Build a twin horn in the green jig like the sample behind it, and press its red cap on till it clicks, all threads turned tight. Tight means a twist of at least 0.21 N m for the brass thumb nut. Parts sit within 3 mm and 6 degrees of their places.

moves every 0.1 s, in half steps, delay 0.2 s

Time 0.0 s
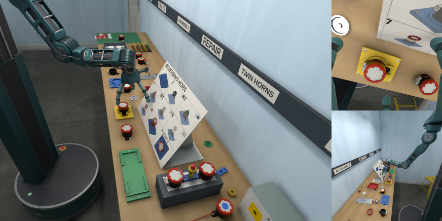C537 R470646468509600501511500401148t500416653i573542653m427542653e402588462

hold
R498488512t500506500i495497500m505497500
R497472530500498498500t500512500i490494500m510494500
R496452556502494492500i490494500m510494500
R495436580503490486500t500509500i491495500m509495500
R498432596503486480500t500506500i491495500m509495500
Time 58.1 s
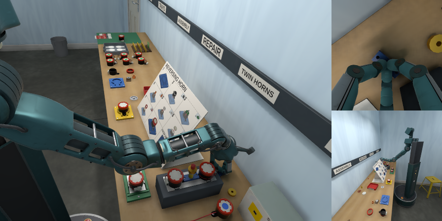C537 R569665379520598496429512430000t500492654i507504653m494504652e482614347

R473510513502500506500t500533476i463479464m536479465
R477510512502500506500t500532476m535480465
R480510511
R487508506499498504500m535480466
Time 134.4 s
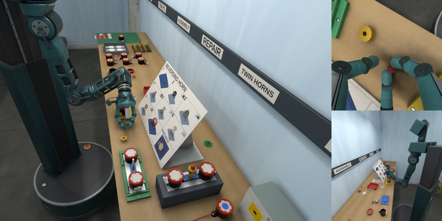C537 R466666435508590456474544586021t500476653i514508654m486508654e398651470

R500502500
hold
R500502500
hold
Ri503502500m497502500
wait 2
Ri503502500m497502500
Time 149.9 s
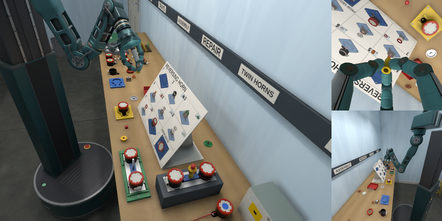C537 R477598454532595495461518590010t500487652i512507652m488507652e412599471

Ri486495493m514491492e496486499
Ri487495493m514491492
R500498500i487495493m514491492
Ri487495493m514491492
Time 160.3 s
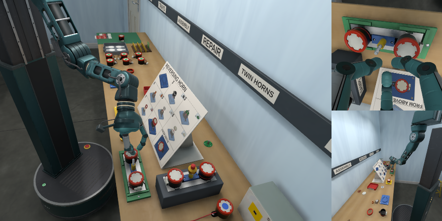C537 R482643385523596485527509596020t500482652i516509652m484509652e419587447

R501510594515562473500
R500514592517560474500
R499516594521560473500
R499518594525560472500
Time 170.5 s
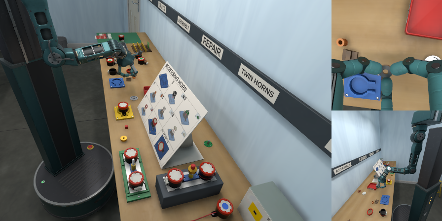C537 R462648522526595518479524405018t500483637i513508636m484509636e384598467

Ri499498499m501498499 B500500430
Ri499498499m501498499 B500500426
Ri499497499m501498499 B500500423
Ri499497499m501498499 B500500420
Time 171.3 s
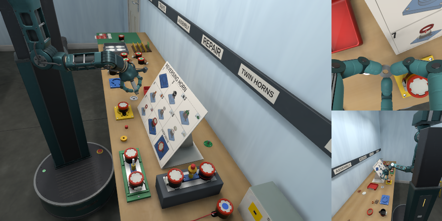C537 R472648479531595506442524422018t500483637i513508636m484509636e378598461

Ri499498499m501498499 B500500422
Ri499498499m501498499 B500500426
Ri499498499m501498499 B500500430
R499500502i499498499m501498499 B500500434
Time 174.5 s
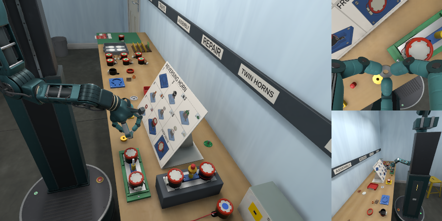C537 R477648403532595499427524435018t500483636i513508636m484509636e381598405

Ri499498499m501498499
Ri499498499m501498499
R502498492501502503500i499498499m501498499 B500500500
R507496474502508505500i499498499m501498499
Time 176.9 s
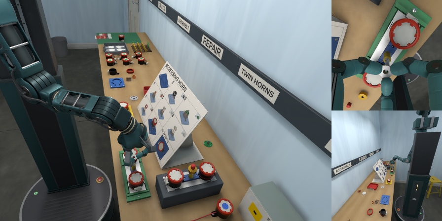C537 R482650373502600500405501470017t500483637i513508636m484509636e404593394

R500510500i498497498m502497498
R500508500i498497498m502497498
R500506500i498497498m502497498
R500506500i498497498m502497498
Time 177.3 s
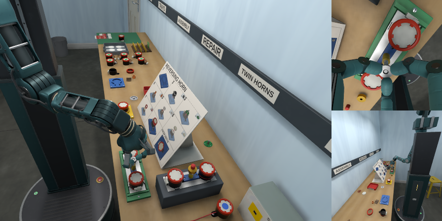C537 R482652373502600500405502470017t500483637i513508636m484509636e404593394

R500508500i498497498m502497498
R500510500i498497498m502497498
R500512500i498497498m502497498
R500512500i498497498m502497498
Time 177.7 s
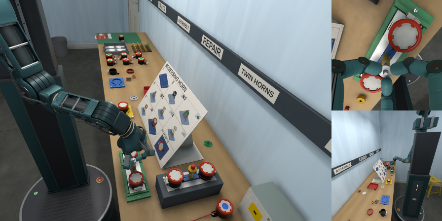C537 R482654373502600500405502470017t500483637i513508636m484509636e404593394

R500510500i498497498m502497498
R500510500i498497498m502497498
R500512500i498497498m502497498
R500512500i498497498m502497498
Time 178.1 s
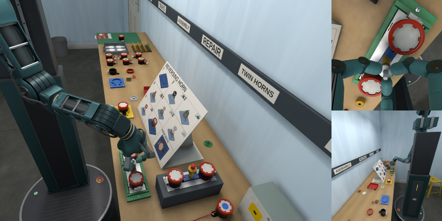C537 R482656373502600500405502470017t500483637i513508636m484509636e404593394

R500510500i498497498m502497498
R500510500i498497498m502497498
R500508500i498497498m502497498
R500506500t500502498i498497498m501497498
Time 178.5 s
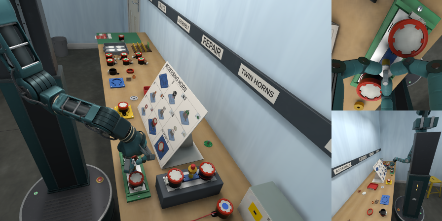C537 R482659373502600500405502470017t500483637i513508636m484509636e404593394

Ri497497498m502496498
Ri497496498m503496498
R498504499t500502499i497496498m503496498
Ri497496498m503496498
Ri497496498m503496498
Ri497496498m503496498
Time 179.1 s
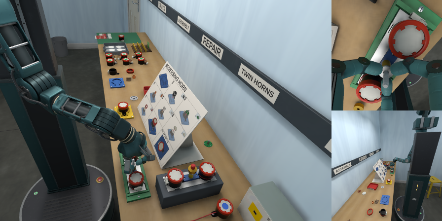C537 R482659373502600500405502470018t500484636i513508636m483510636e404593394

Rt500501500i498498499m502498499
Rt500501500i500499500m500499500
R500502500t500499500i501500500m499500500
R499500502t500498500i502501500m498501500
R497494501t500497500i503501500m497501500
R498480499t500495500i505503500m496502500
R499466502500496500500t500490500i509505500m492505500
R495456509499490497500t500489501i510506500m492505500
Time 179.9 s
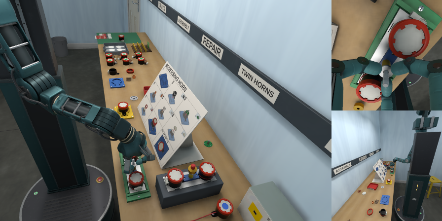C537 R482658373502600500405502470022t500481636i515509636m482511636e404593394

R490456520497476494500i508505501m495503501
R483462536496456491500t500496500
R478472552494440490500
R473484560493434492500
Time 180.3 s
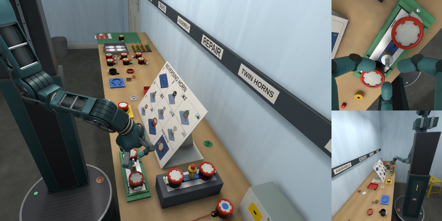C537 R480649376506600499410504457042t500470637i525514636m474515636e400594396

R472496567493434496500
R471510573494436503500
R473524578497442510500
R475534584500450513500
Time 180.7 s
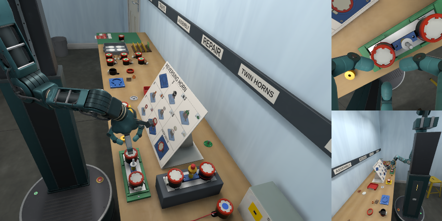C537 R475646389511599497441505420044t500469636i526515637m474515637e396596399

R475540582502460514500
R475544577502472513500
R479542566503484508500
R484534548503492504500
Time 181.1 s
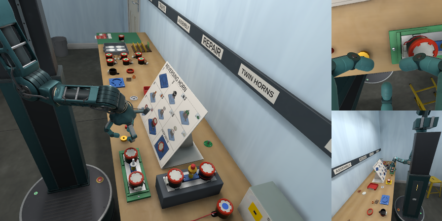C537 R469654407503600499472500404044t500469636i526515637m474515637e397595402

R490522528502498501500
R495508513
hold
hold
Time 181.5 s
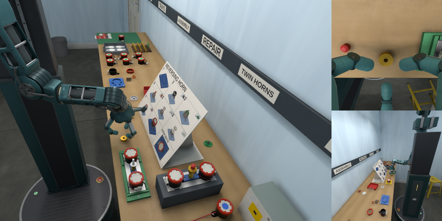C537 R466660416500600500477500403044t500469636i526515637m474515637e396596404

hold
R502524496
R500548496
R500552496
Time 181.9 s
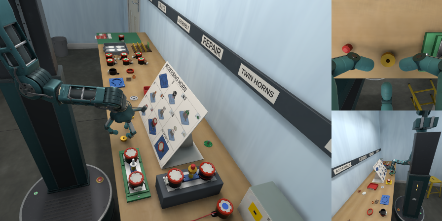C537 R466662416500600500477500403044t500469636i526515637m474515637e397596404

R501542498
R500524500
R500508500
hold
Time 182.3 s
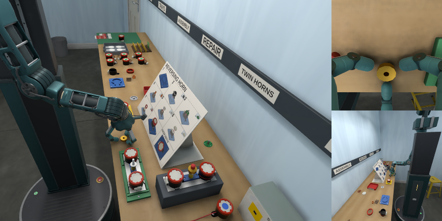C537 R466671416500600500477500403044t500469636i526515637m474515637e399595404

hold
Rt500506501i495497500m505497500
hold
Rt500505500
Rt500504500i495497500m505497500
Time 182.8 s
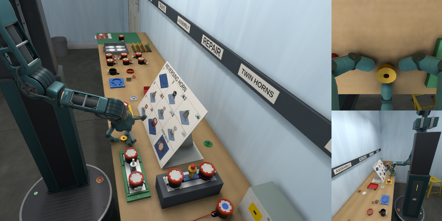C537 R466671416500600500477500403037t500474637i523513637m477513637e399595404

Ri495497500m505497500
Rt500503500
Rt500503500i495497500
Rt500500498i497499498m503498498
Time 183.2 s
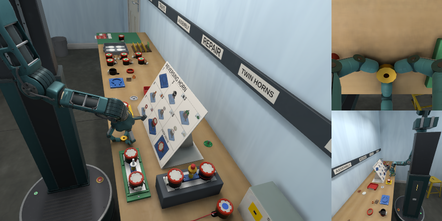C537 R466671416500600500477500403028t500477637i519511637m481511637e399595404

Rt500503497i494497496m506496496
R499500502t500505495i492495493m510494493
Rt500506497m509495494
hold
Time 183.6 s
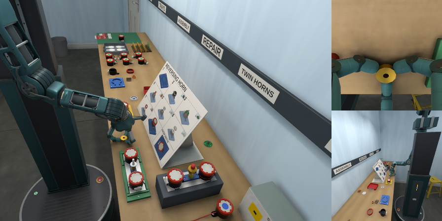C537 R466671416500600500477500403025t500478636i517510636m483510636e399595404

R501490498t500504498i493496496
R501474498
R503456490500500496500
R505438478499500488500
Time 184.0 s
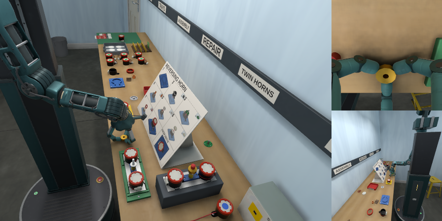C537 R466669416500600500477500403025t500478636i517510636m483510636e398595404

R511426461497500485500
R518420444495500484500
R528432424498500487500
R536452408
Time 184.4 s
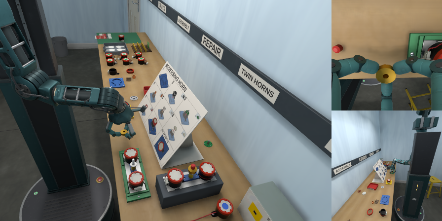C537 R469653408511599498477501403025t500478635i517510636m483510636e394596403

R542470398500500504500
R545486392502500513500
R540496401502500517500
R531502419501500516500
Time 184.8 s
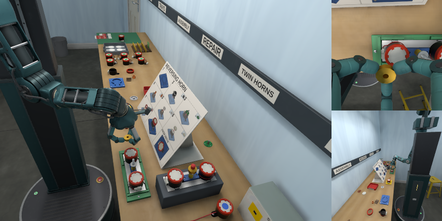C537 R477646386509600499477501403025t500478635i517510636m483510636e407592394

R520506445501502512500
R509512471
R504512488499500502500
hold
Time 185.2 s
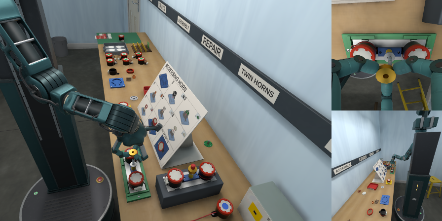C537 R482647374500600501477501403025t500478635i517510636m483510636e417586386

hold
R500500500
hold
R500502500
R498506499
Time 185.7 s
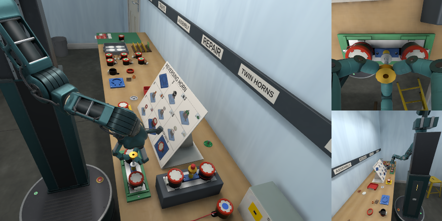C537 R482649373500600500477500403025t500478635i517510636m483510636e419585385

R498508499499500502500i493495496m507494495
R501510498i493495496m507494495
R501510498i493495496m507494495
R500508500i493495495m507494494
